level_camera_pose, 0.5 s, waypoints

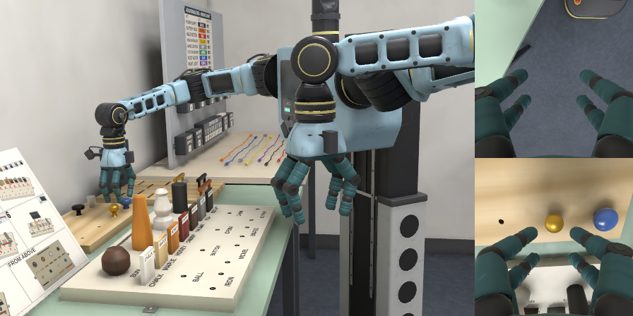R -340 353 1325, 0 100 0, 27 0 96, 37, tips 19 -27 131, 19 26 131, -19 27 131, -19 -27 131. L 110 224 724, 0 100 0, 92 0 39, 60, tips 18 38 131, 19 -38 131, -19 -38 131, -19 38 131. Base. Camera 1238, -1 19 98, 100 4 0
R415588581500600500527500596037t500500500i500500500m500500500r500500500 L528556431500600500592500539060t500500500i500500500m500500500r500500500 B500500500

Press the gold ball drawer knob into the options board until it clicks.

R415593582500600500527500596037 Li500499500
